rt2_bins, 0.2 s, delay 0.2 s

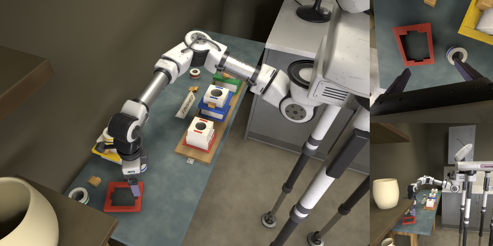R 639 347 68, -1 0 -100, 50 -87 -1, 110. Base. Camera 312 718 830, 27 -61 -74, -92 -40 0

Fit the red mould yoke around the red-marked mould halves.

0 132 137 124 128 128 127 1 128 128 128
